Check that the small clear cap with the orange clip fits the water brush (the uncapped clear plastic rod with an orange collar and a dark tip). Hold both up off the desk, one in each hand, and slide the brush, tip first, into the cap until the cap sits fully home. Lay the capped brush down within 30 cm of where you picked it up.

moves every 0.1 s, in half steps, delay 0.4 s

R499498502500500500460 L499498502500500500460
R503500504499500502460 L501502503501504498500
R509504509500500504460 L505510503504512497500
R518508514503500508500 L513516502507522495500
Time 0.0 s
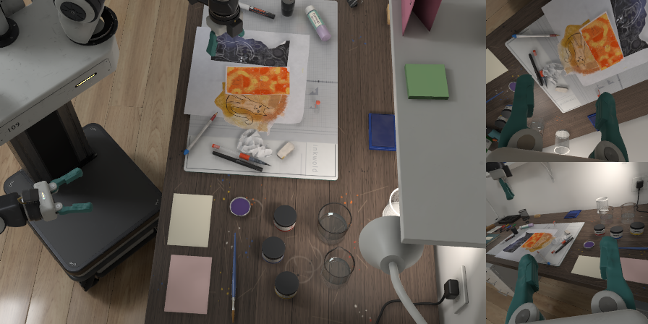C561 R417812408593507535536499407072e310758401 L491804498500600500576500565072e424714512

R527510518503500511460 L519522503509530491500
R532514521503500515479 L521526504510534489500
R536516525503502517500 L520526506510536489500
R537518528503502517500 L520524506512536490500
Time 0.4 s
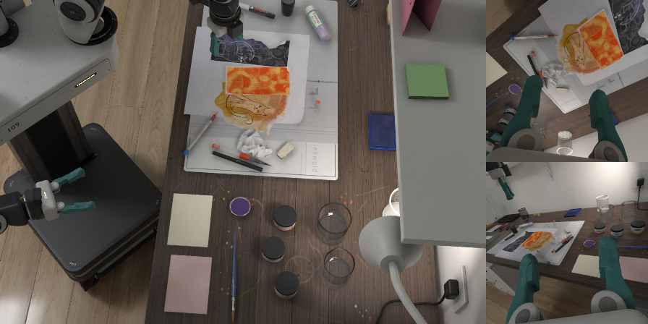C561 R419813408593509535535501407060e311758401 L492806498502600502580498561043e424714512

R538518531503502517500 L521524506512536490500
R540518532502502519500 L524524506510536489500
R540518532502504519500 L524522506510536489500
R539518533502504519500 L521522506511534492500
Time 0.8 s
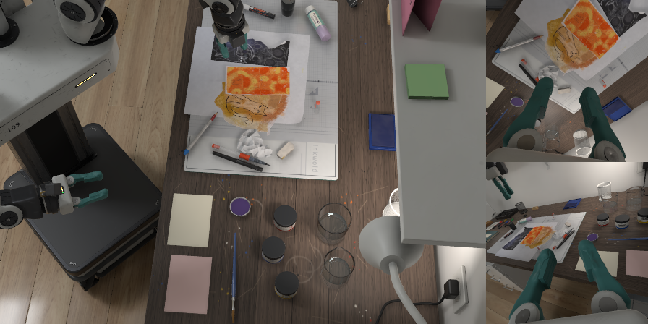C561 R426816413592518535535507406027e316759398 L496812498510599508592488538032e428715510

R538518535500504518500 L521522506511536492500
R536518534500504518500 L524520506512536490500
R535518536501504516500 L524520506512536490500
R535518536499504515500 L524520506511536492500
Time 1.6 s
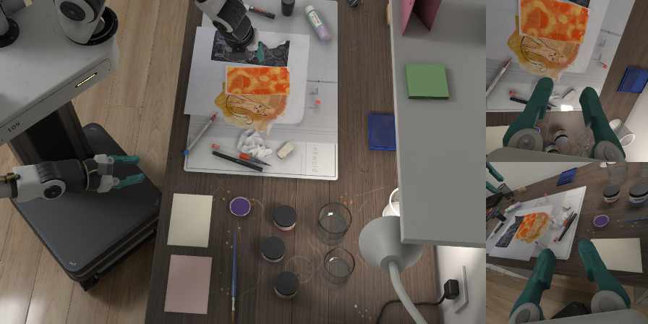C561 R444825427586540533528518406027e327775391 L507822500527595514595475484032e436719508

R535518538497508514500 L525518504510536494500
R533518537497508514500 L524520506510536494500
R532520539497508514500 L524518506510536494500
R533520537495508513500 L525518504511536492500
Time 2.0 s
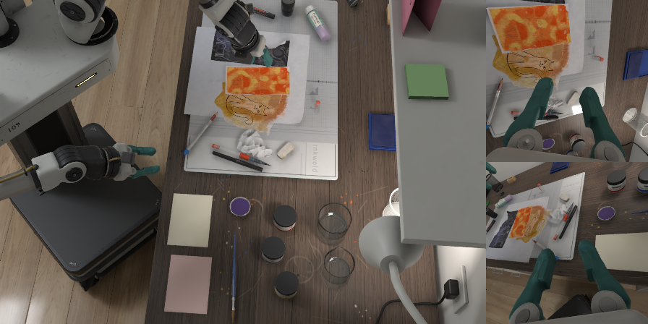C561 R451829434581550530522520405027e335793391 L513827501536592513586472458032e441721506

R531520536495508513500 L525518504510536494500
R530520538495508513500 L525518504510538494500
R530522538495510513500e564516524 L525518504510536494500
R530522538495512513500 L523518503510536494500
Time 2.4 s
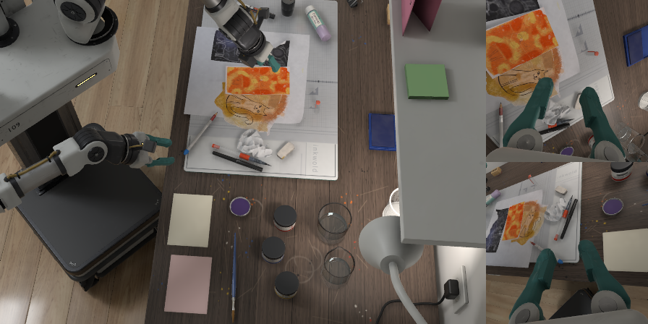C561 R459834442577559524515520403027e348799392 L519831502542590509571474435032e446724506

R531522536496512512500 L523518503510538494500
R529524535496512512500 L526518502510538494500
R529526535494512512500 L524520501509536496500
R528524532494512512500 L524518501507536495500
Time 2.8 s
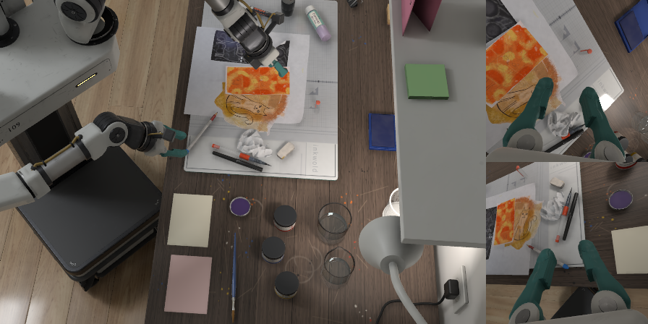C561 R466839450572568517507518402027e362802396 L524836502548588504550477416032e451728505

R529524531495514511500 L524518501507536495500
R527526530495516511500 L523520498507538495500
R526526529493516510500 L523520498507538495500
R523526525494516508500 L523520498507538495500
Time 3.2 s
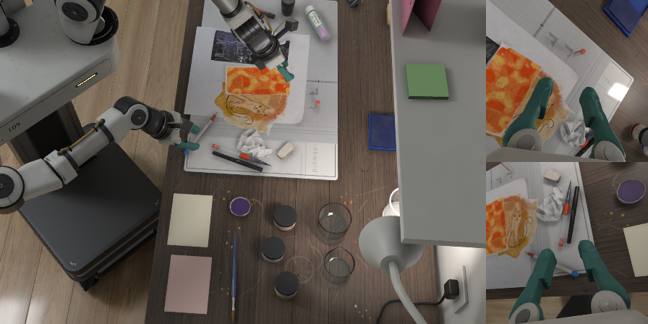C561 R473845457566575509496515401027e376803403 L530841503551586497524482405032e456732506

R523528521494516508500 L523520498507536495500
R522528518494516508500 L522520496507536495500
R520528517494516508500 L522522496507538495500
R518526514495516506500 L521522495507538495500
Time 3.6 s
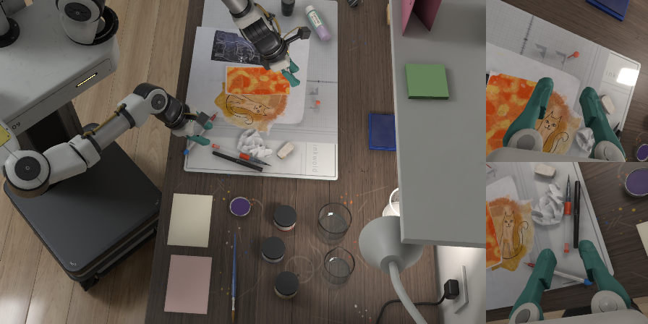C561 R480851463560580498484510402027e387803412 L536845502551585487496487401032e462737511

R517524511495516504500 L521522495506536496500
R514520507495514504500 L521524495505536496500
R511516505498510504500 L520524492505536496500
R507512504498508504500 L514518494505530496500
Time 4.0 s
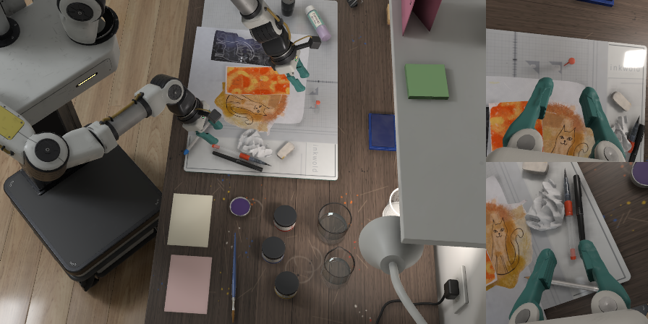C561 R485857467554584488472504404027e395804422 L541851502549584478469493405032e467744514

R505508503497506501500 L510512494504522497500
R501504503498504499500 L504506497502512496500
hold
L497498501
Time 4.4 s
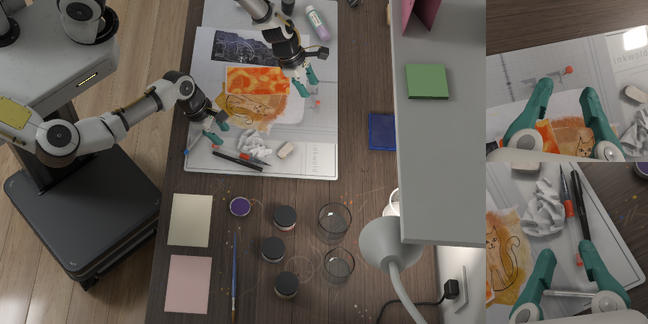C561 R488862469549585482463501407027e400804431 L546856500544584469445498417032e471752514

R498498499500500500500 L497498501500500500500
R498498499
hold
hold
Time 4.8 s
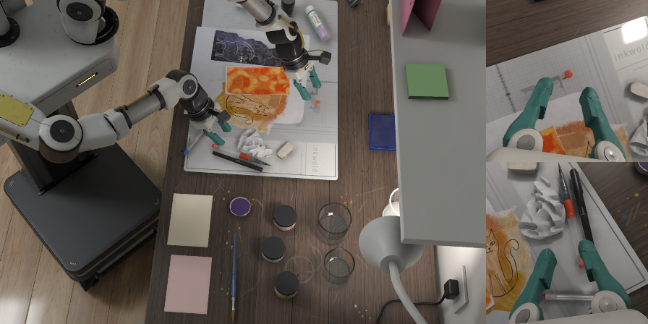C561 R489863469548585479461500408027e401804434 L547858500543584467439500421032e472755514

L496496500
R496496500 L496492500
hold
R496496500
hold
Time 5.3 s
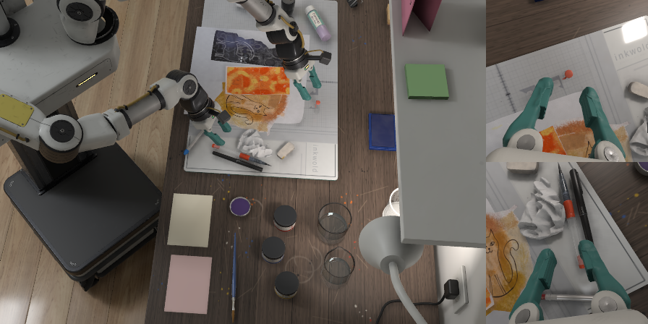C561 R489863469548585479461500408027e401804434 L547858500543584467439500421032e473755514

hold
R512508495 L499504497
R524518488 L500510496
R524528488 L503514495
R519532489 L505516494
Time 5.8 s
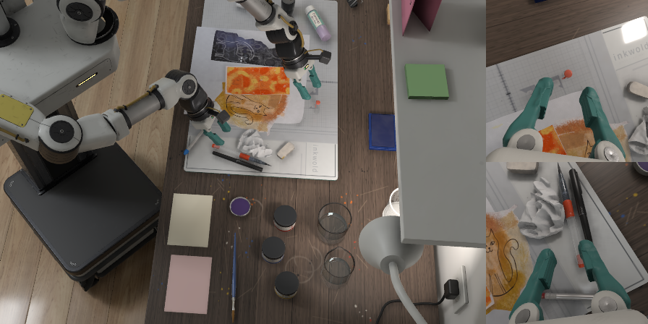C561 R488863469548585479461500408027e401804433 L547857500543584467439500421032e472755513

R512530495 L506518492
R505524496 L506518492
R497514492 L504516493
R493504487 L504514493
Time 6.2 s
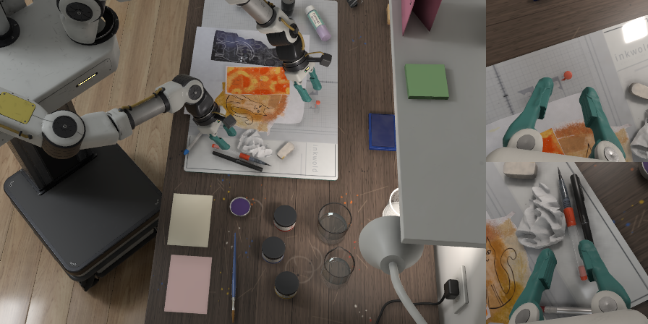C561 R493867467548585479461500408027e402805437 L548860499543584467439500421032e473757513

R489498481 L505512494
R488498480500500500494 L505510496
R493500492 L503508495
R499504506 L503508495
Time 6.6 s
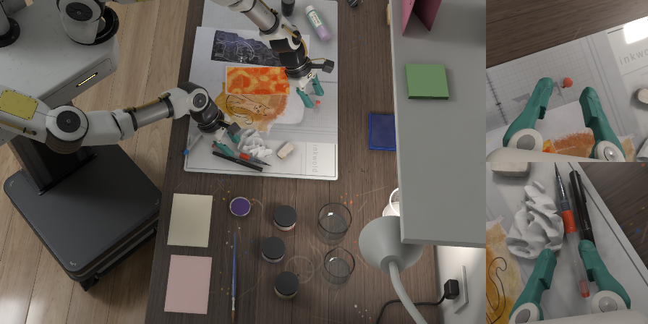C561 R495872466548585479461500408027e402806441 L549864497543584467439500421032e475762512

R501508507 L504508497
R500510504500500500494 L502506496500500500492
R498508499 L501502498
R498506499 L499500497
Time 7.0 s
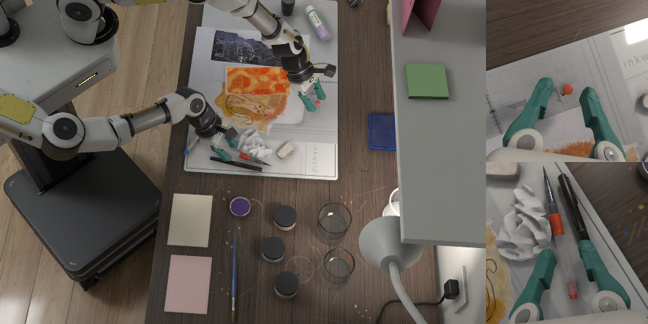C561 R493872463548585479461500408027e401807437 L551867496543584467439500421032e475765511

L498500499
hold
hold
R497506496501500498483 L497496501500500500476
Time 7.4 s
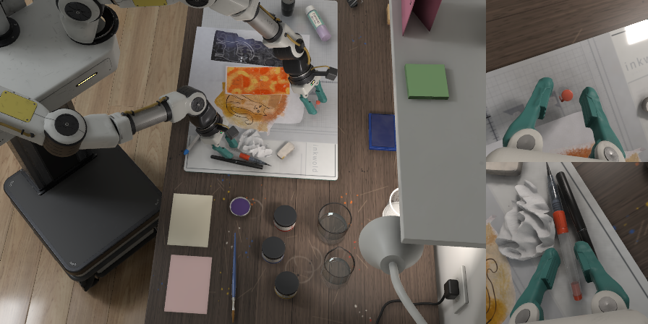C561 R494873464548585479461499408018e402807439 L552869495543584466439500421032e476767510

hold
R497506496502500501500 L498498499
hold
hold
